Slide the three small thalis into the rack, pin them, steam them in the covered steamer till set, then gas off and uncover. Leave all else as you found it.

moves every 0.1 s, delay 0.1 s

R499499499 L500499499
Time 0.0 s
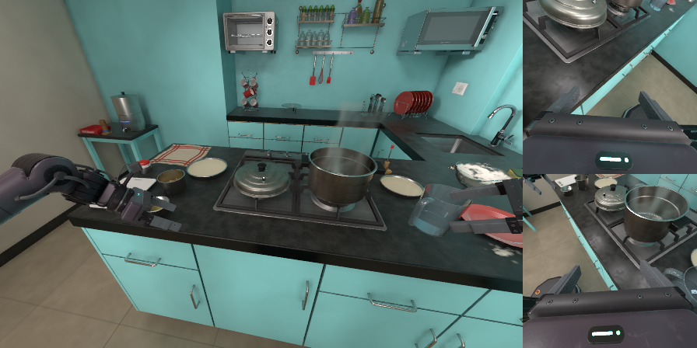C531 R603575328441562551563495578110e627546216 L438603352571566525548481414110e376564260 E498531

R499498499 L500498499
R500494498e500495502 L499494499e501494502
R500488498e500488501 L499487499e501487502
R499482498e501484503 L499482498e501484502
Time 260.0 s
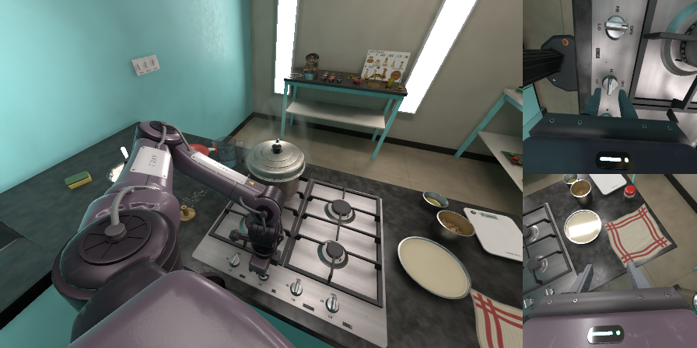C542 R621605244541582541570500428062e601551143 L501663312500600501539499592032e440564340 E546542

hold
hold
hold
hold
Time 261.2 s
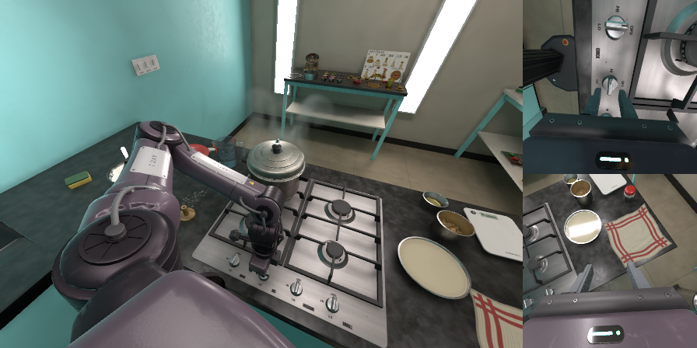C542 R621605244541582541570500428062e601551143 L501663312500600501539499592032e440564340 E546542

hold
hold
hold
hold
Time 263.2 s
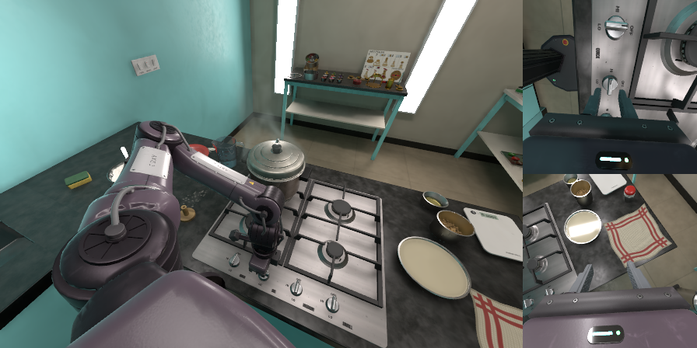C542 R621605244541582541570500428062e601551143 L501663312500600501539499592032e440564340 E546542

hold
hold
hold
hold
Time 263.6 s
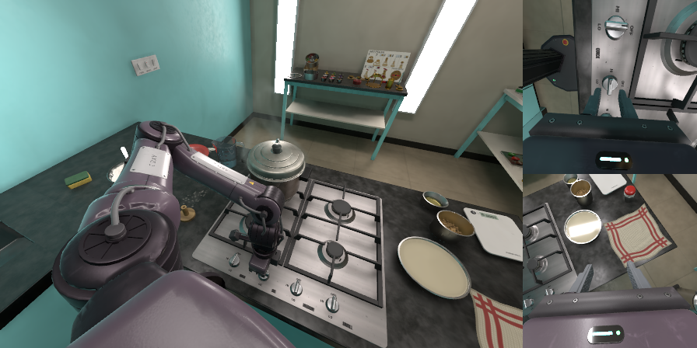C542 R621605244541582541570500428062e601551143 L501663312500600501539499592032e440564340 E546542

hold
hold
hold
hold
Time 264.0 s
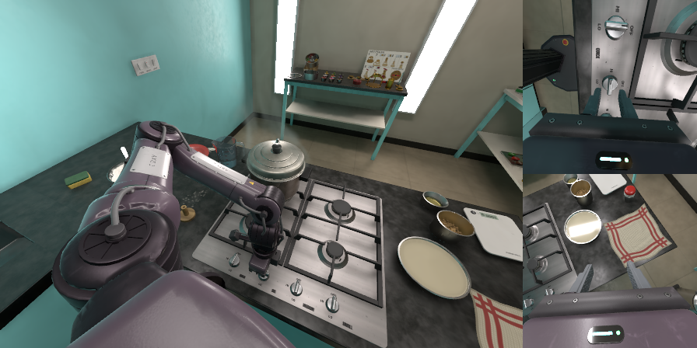C542 R621605244541582541570500428062e601551143 L501663312500600501539499592032e440564340 E546542

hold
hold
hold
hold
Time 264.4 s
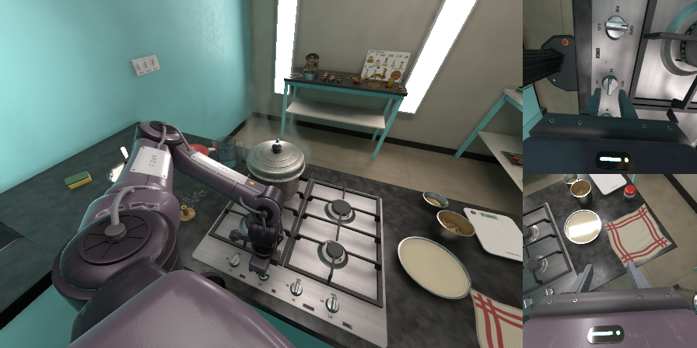C542 R621605244541582541570500428062e601551143 L501663312500600501539499592032e440564340 E546542

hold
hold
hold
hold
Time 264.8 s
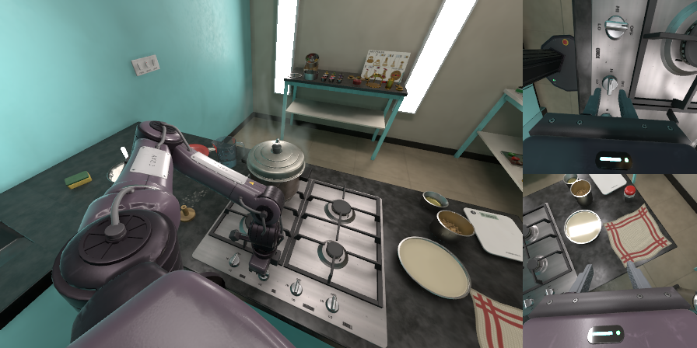C542 R621605244541582541570500428062e601551143 L501663312500600501539499592032e440564340 E546542

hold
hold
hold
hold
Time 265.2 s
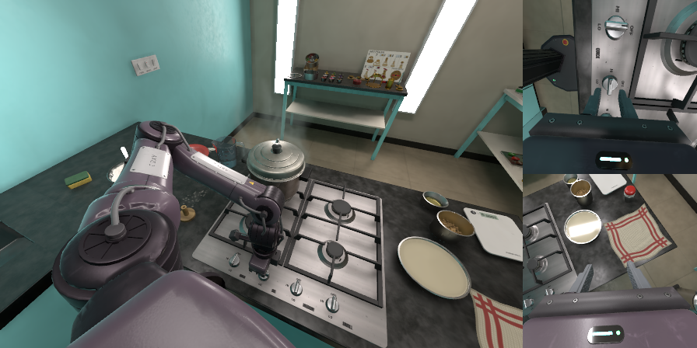C542 R621605244541582541570500428062e601551143 L501663312500600501539499592032e440564340 E546542

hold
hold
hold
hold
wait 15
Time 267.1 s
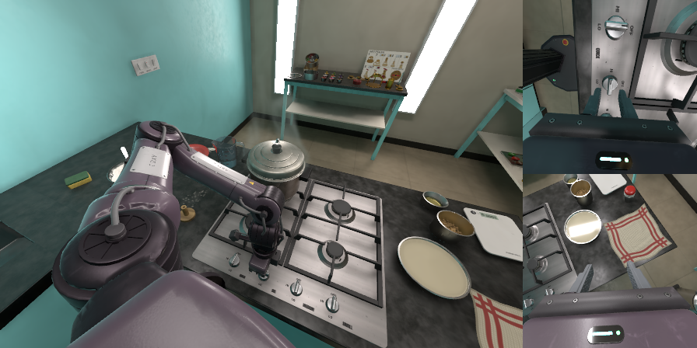C542 R621605244541582541570500428062e601551143 L501663312500600501539499592032e440564340 E546542

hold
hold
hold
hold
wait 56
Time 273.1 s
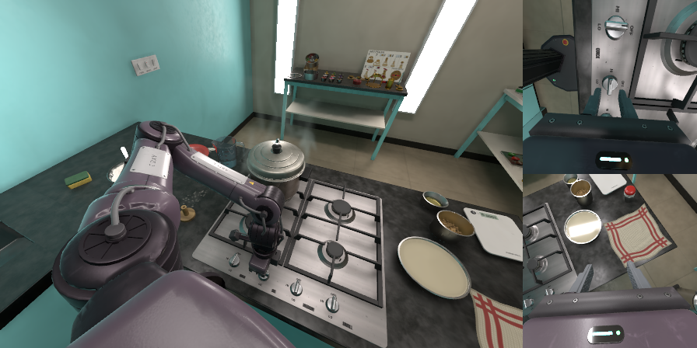C542 R621605244541582541570500428062e601551143 L501663312500600501539499592032e440564340 E546542

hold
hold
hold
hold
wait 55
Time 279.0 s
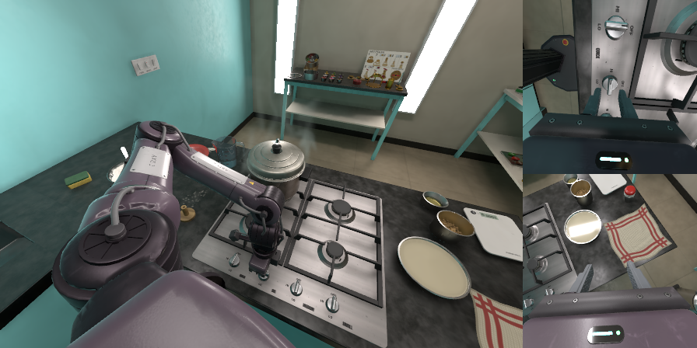C542 R621605244541582541570500428062e601551143 L501663312500600501539499592032e440564340 E546542

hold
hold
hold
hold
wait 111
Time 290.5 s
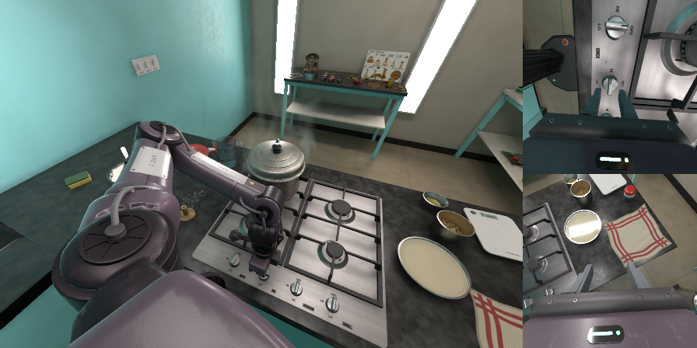C542 R621605244541582541570500428062e601551143 L501663312500600501539499592032e440564340 E546542

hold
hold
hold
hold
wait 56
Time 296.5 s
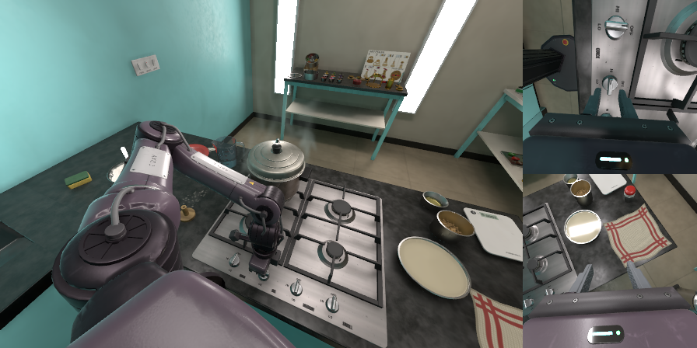C542 R621605244541582541570500428062e601551143 L501663312500600501539499592032e440564340 E546542

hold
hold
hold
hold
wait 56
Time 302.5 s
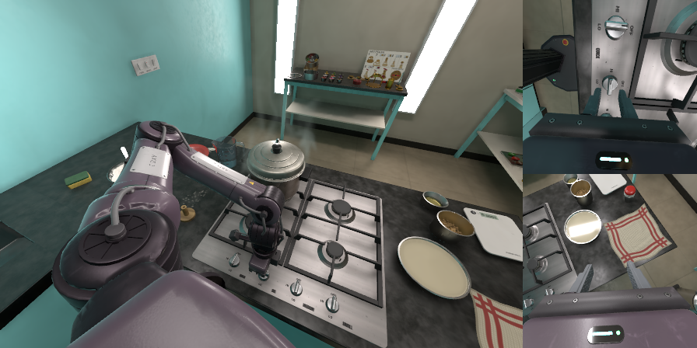C542 R621605244541582541570500428062e601551143 L501663312500600501539499592032e440564340 E546542

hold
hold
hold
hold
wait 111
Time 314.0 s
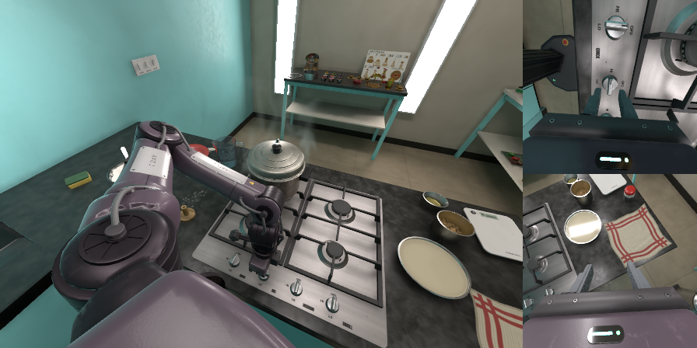C542 R621605244541582541570500428062e601551143 L501663312500600501539499592032e440564340 E546542

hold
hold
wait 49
L499506499
L499513499
